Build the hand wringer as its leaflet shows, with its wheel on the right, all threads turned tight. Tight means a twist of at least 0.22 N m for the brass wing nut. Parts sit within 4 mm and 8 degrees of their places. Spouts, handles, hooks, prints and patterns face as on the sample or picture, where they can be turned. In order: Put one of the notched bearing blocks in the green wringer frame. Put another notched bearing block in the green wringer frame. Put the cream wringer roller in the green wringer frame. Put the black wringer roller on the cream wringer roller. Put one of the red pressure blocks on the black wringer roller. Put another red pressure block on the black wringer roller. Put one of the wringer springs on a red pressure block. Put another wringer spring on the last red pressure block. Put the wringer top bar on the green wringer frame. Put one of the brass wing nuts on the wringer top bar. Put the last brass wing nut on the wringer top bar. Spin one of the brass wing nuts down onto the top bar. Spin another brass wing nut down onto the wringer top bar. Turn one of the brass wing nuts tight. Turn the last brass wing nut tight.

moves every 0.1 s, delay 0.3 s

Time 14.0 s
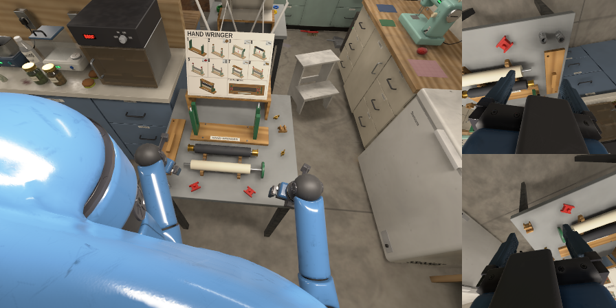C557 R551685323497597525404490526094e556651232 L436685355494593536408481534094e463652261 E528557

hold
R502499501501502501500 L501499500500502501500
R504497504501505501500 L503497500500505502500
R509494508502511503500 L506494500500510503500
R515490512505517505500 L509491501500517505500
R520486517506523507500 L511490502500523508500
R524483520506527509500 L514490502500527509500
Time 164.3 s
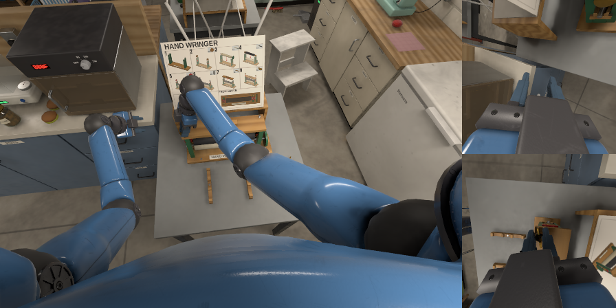C562 R453676369471595490466500594017e516620310 L404683385518579559516557419039e429640278 E493562

hold
hold
R500501499499500500529
hold
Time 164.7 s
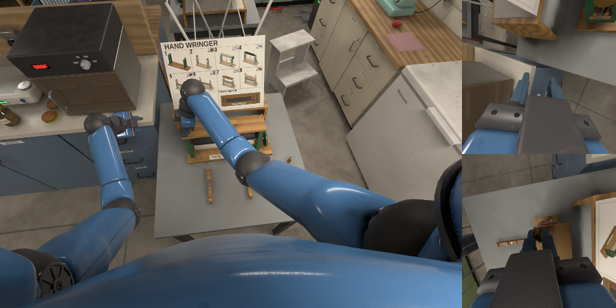C562 R453676370469595496486500599017e517624307 L404683385518579559516557419039e429640278 E493562

hold
hold
R500500499
hold
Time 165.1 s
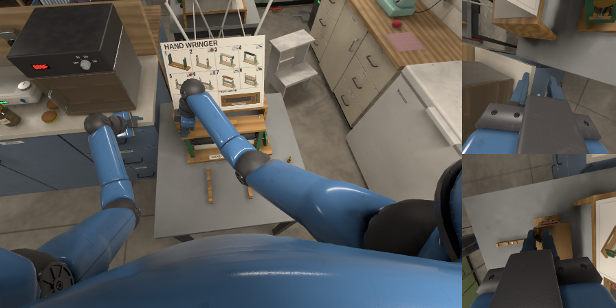C562 R453676370469595495486500599021e517624307 L404683385518579559516557419039e429640278 E493562

hold
hold
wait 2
R501500500
hold
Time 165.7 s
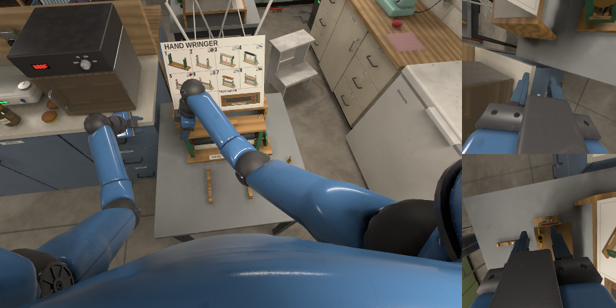C562 R453676369469595495486500599046e517624307 L404683385518579559516557419039e429640278 E493562

hold
R500499500
hold
R500499500500500500494
R500495500
R501488500501500500500
R506481499503499500500
R512479497506498499500
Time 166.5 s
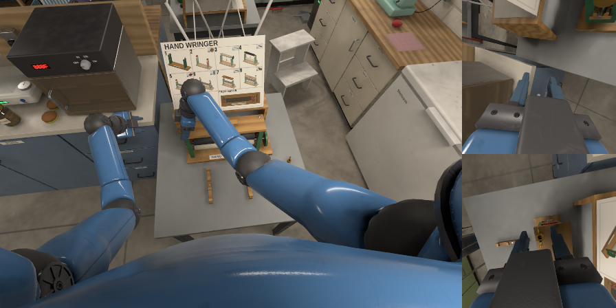C562 R453676370469595495486500599046e517624307 L404683385518579559516557419039e429640278 E493562

R521487495510496499500
R529498492514494498500
R534503491516493498500
R535504492516492497500
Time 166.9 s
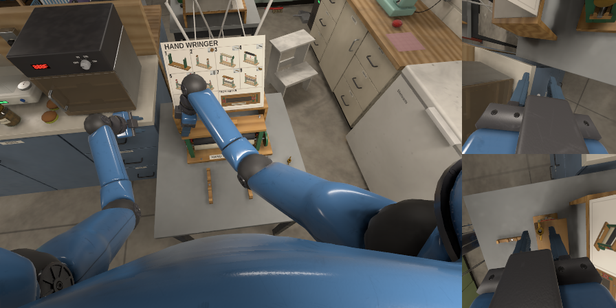C562 R457668369470595501483493598040e521629302 L405683385518579559516557419039e429640278 E493562

R538507492515492495500
R540511491514492494500
R543515491513491493500
R546517491511490492500
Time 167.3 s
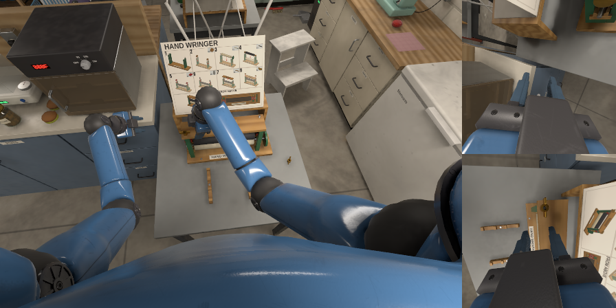C562 R470669366472594518474474593040e529639292 L404683385518579559516557419039e429640279 E493562

R547519491510490491500
R547521490509490490500
R547523490508490489500
R547523491507490489500
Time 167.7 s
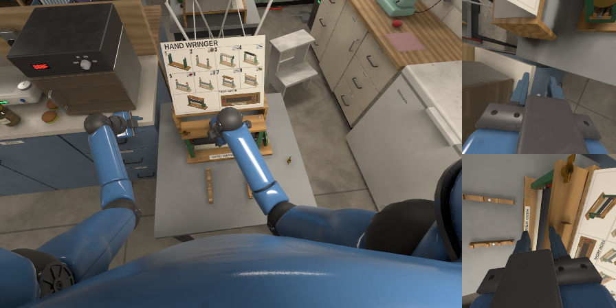C562 R490675362477592533458460581040e541647277 L404683385518579559516557419039e429640278 E493562

R547523492506491489500
R546524492505491489500
R547523493505491488500
R548523494504491487500
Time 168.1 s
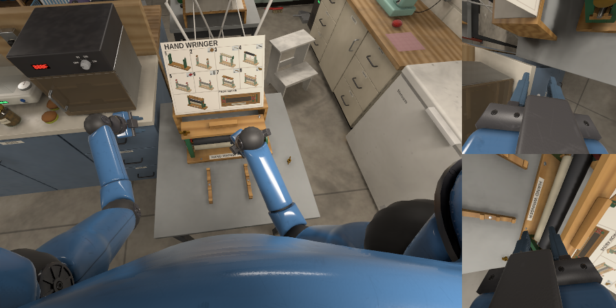C562 R510685358485590542440458568040e551650263 L404683385518579559516557419039e429640279 E493562

R548523495503491487500
R548522497503491486500
R549521500503492485500
R550520502501492485500
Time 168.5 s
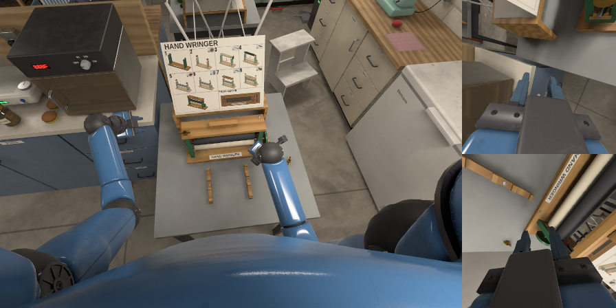C562 R531695355495588547424466555040e555651251 L404683385518579559516557419039e429640278 E493562

R550520504500492484500
R548520507500493484500
R538521510499495488500
R527522512499497492500
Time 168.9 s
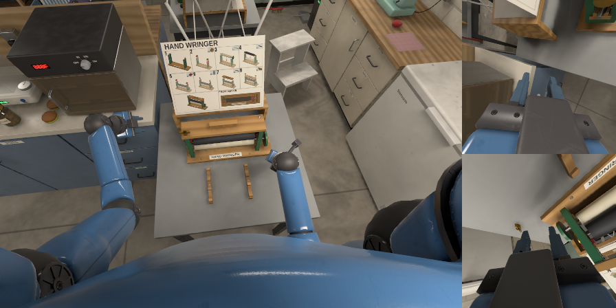C562 R553705355507586550412482543040e555651247 L404683385518579559516557419039e429640279 E493562

R515518510
R507511507
R502505504501500499500
hold
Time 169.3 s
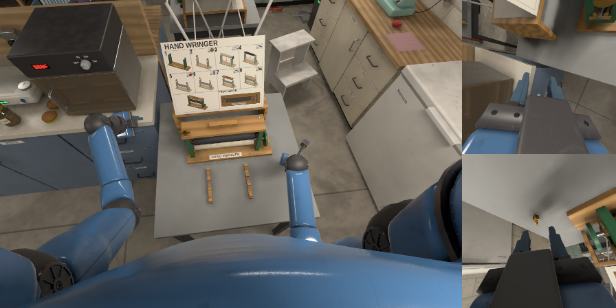C562 R570715359518585550406499535040e554651251 L404683385518579559516557419039e429640279 E493562

R499499500500500500500
hold
hold
R501503502
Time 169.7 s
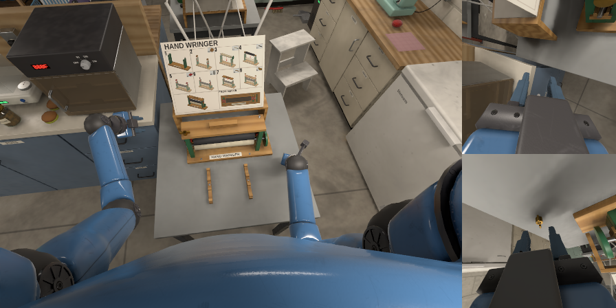C562 R572718361519584551406501535040e555651254 L404683385518579559516557419039e429640278 E493562

R501506504
R502511507
R503515510
R504516511
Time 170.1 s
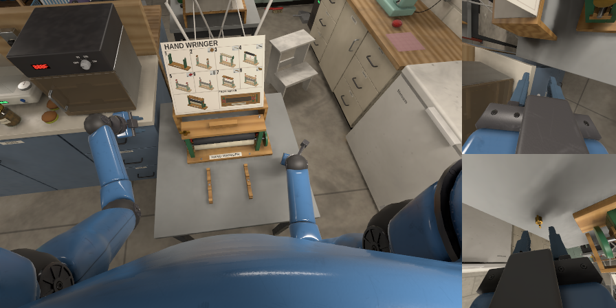C562 R572718362519584551406500535040e555651254 L404683385518579559516557419039e429640278 E493562

R504515509
R503511507
R501508504
hold
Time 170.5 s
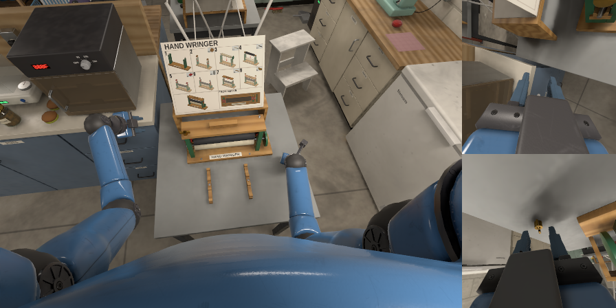C562 R573725366519584551406500535040e555651262 L404683385518579559516557419039e429640278 E493562

R500500500
hold
hold
R500500500500500501473
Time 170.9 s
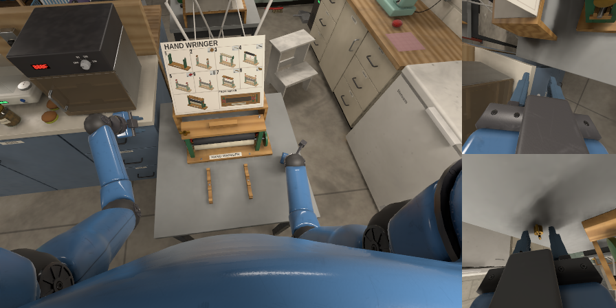C562 R574728368519584551406500535040e555650264 L404683385518579559516557419039e429640278 E493562

hold
hold
hold
hold
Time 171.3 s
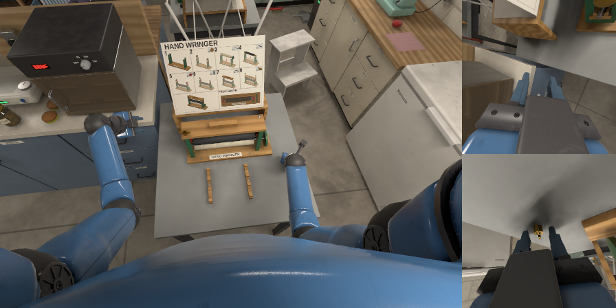C562 R574728368519584551406500535040e556650264 L404683385518579559516557419039e429640278 E493562

hold
hold
R500500500500500500494
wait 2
R500494499
R498486499
R493476499500502501500
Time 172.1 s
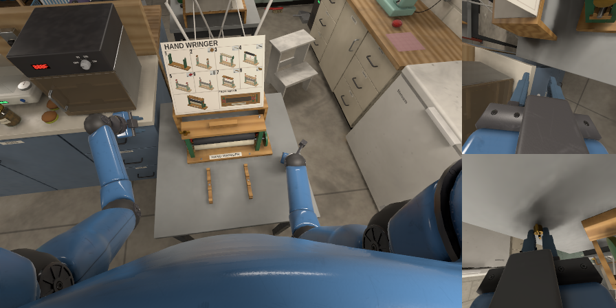C562 R574728368519584551406500535017e556650264 L404683385518579559516557419039e429640278 E493562

R485467498500504502500
R475462497501507503500
R467460495501510503500
R464459497500510503500
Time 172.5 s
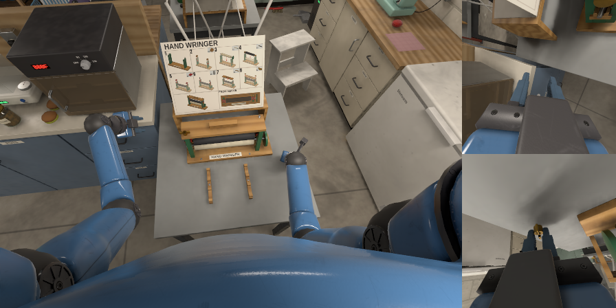C562 R573722367519584550407499536017e555651261 L404683385518579559516557419039e429640278 E493562

R465458499499510504500
R467457500500511504500
R468456501500511503500
R468456503499510502500
